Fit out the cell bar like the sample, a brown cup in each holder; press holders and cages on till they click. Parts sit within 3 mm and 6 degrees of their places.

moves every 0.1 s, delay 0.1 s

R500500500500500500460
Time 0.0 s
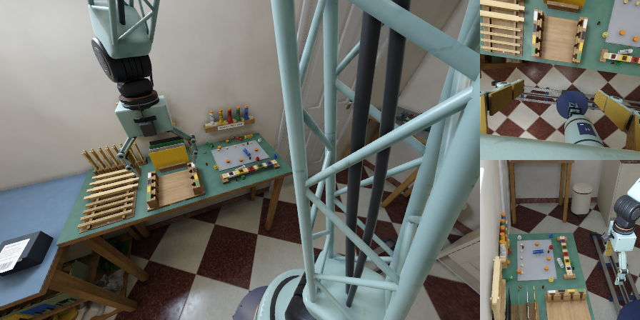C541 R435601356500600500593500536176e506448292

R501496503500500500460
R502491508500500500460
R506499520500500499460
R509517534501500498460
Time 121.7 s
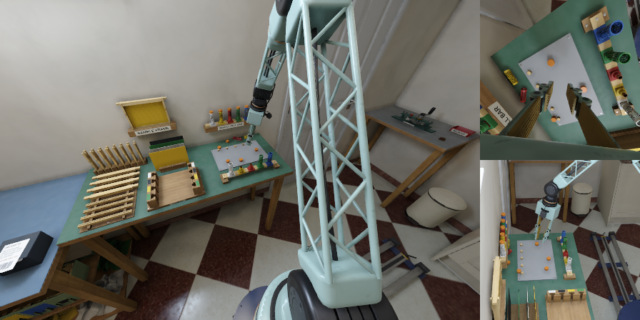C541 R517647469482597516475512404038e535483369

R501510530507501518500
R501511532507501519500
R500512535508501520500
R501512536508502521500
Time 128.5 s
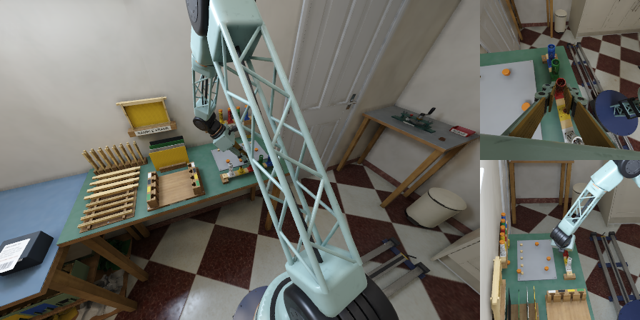C541 R513654426563577501502500400022e490492365

R499497500
hold
R499497500
hold
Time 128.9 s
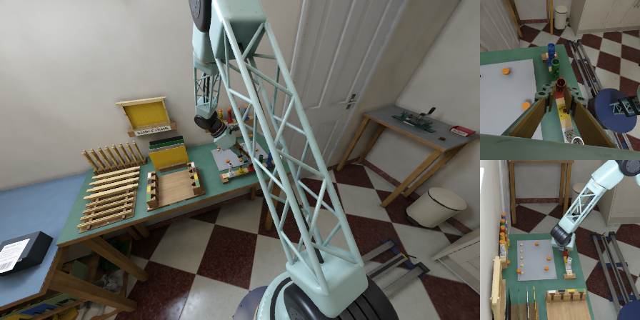C541 R513653426561579501502500400022e491490363

R499497500500500500510
hold
hold
hold
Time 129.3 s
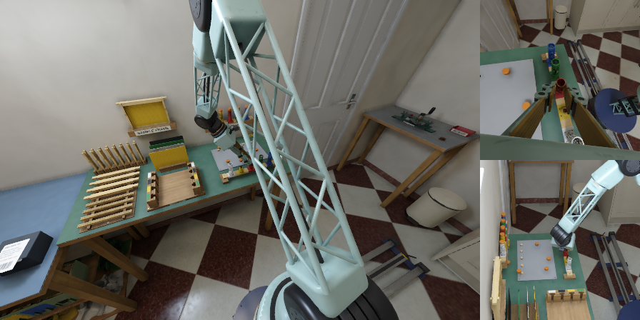C541 R513653426561579501502500400033e491490363

hold
hold
R499499500
R493491500
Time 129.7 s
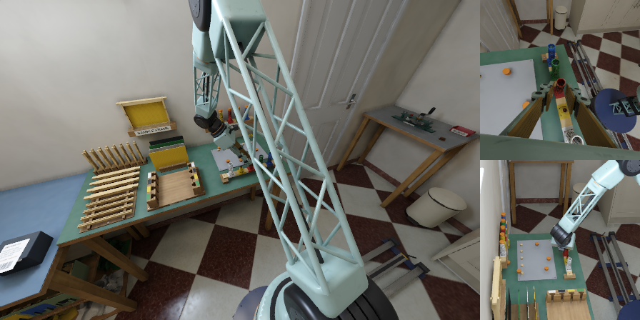C541 R512652426561579501502500400033e491490363

R487483503500501501500
R487480518500504504500
R492484536500508509540
R502493549501514517540
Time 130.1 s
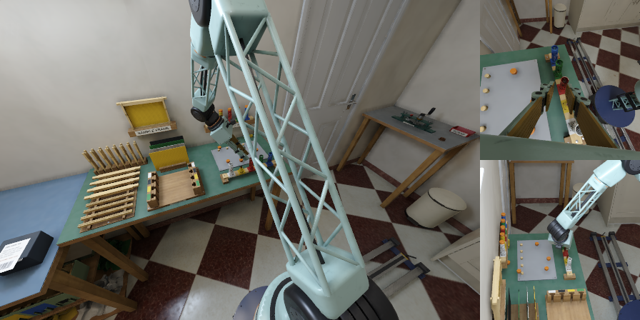C541 R508646431558581499498500400033e492488361

R509502554502518523540
R514507559505521526540
R514509560509523527539
R514508561513524527500
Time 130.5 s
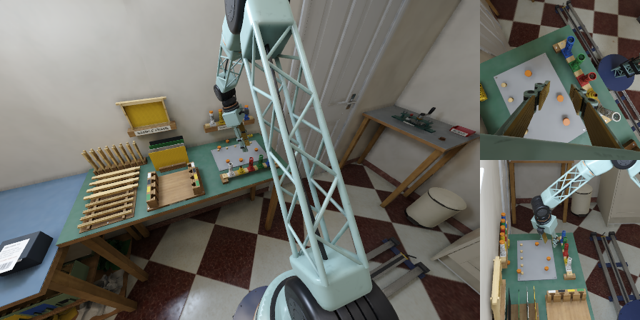C541 R511646454528595490470499405064e509491372

R514507562515524526500
R514507563517525524500
R515507563519526522500
R514507562521528520500
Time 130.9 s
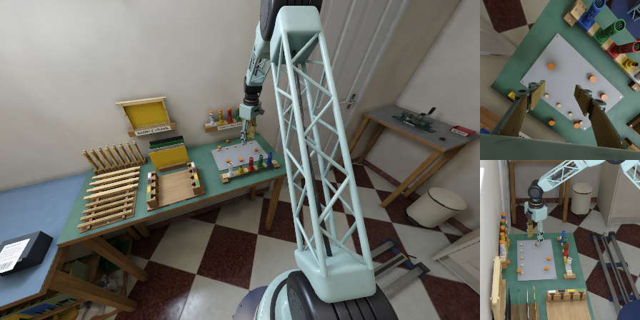C541 R517650484490599509433500425082e533496381

R514509562522528517500
R512514557520526513500
R509520552517523510500
R504524542513516506500
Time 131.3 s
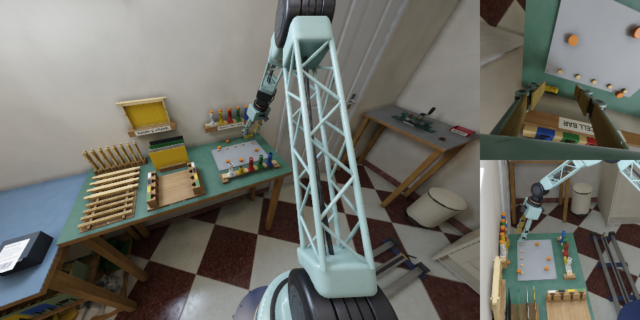C541 R522656508481591538410499456082e540502386

R501525530509510503500
R498521520
R497517512
R498509506502501500500
